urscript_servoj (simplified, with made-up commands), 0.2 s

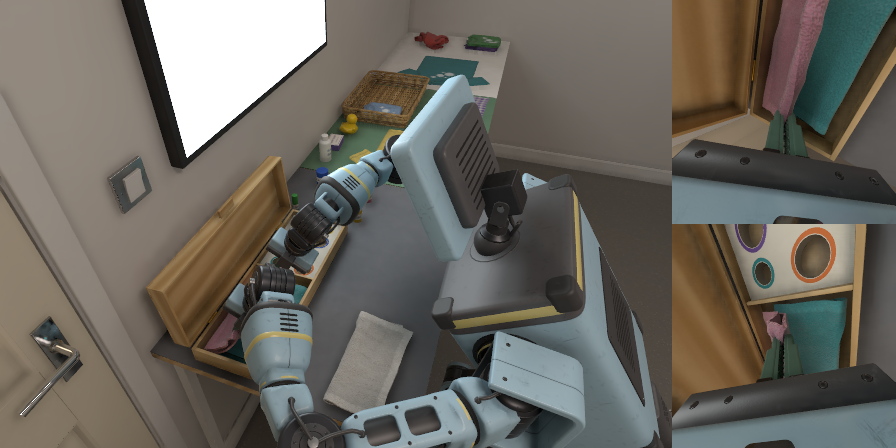R joints 143 6 -102 81 -99 75 -13, 632 27 93, 48 1 -88, -88 0 -48, 4. L joints 133 44 -87 103 71 -81 -29, 632 216 95, 49 0 -87, -87 -1 -49, 4. Torso joints 260. Base. Camera 205 697 899, 28 -71 -64, -93 -36 -2
right: servoj([2.5004, 0.1062, -1.7728, 1.4110, -1.7362, 1.3077, -0.2288])
right: rq_move(246)
left: servoj([2.3194, 0.7675, -1.5250, 1.7895, 1.2401, -1.4138, -0.5149])
left: rq_move(246)
set_torso([0.260])
set_base([0.000, 0.000, 0.0000])

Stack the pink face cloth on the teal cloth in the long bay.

right: servoj([2.4916, 0.1105, -1.7829, 1.4585, -1.7433, 1.3176, -0.1803])
right: rq_move(255)
left: servoj([2.3007, 0.7879, -1.5314, 1.8434, 1.2265, -1.4180, -0.4812])
left: rq_move(255)
set_base([0.000, 0.000, 0.0001])
